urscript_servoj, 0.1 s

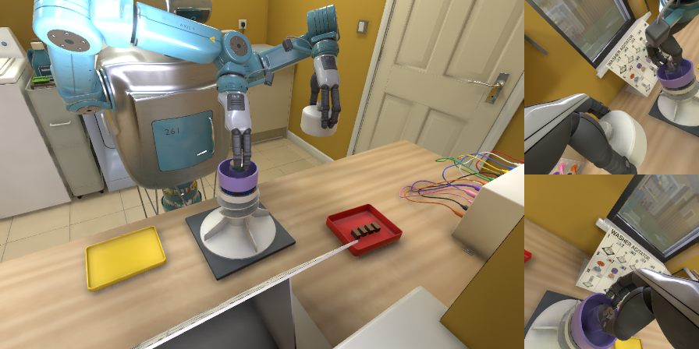R joints 143 3 -109 96 95 -89 116, 504 -5 1034, 0 0 -100, 87 -50 0, 29, tips 9 27 122, 24 75 125, 6 68 124. L joints 145 59 -105 113 100 -69 30, 507 226 1091, 0 0 -100, -91 42 0, 87, tips 14 4 125, 21 -98 126, 4 -96 126. Torso joints 206. Base. Camera 932 -271 1328, -66 51 -56, 58 81 4
servoj([2.4872, 0.0593, -1.8953, 1.6827, 1.6573, -1.5469, 2.0248]) # right
rq_move(178) # right
set_thumb([0.009, 0.027, 0.122]) # right
set_index([0.024, 0.075, 0.125]) # right
set_middle([0.006, 0.068, 0.124]) # right
servoj([2.5281, 1.0339, -1.8364, 1.9672, 1.7396, -1.2022, 0.5308]) # left
rq_move(25) # left
set_thumb([0.014, 0.004, 0.125]) # left
set_index([0.021, -0.098, 0.126]) # left
set_middle([0.004, -0.096, 0.126]) # left
set_torso([0.206])
set_base([0.000, 0.000, 0.0000])

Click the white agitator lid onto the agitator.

servoj([2.4859, 0.0838, -1.8813, 1.7074, 1.6339, -1.5280, 1.9694]) # right
rq_move(218) # right
set_thumb([0.039, 0.033, 0.119]) # right
set_index([0.024, 0.076, 0.125]) # right
set_middle([0.000, 0.065, 0.119]) # right
servoj([2.5293, 1.0339, -1.8360, 1.9688, 1.7395, -1.2031, 0.5324]) # left
rq_move(65) # left
set_thumb([0.014, -0.008, 0.127]) # left
set_index([0.020, -0.091, 0.127]) # left
set_middle([0.004, -0.090, 0.126]) # left
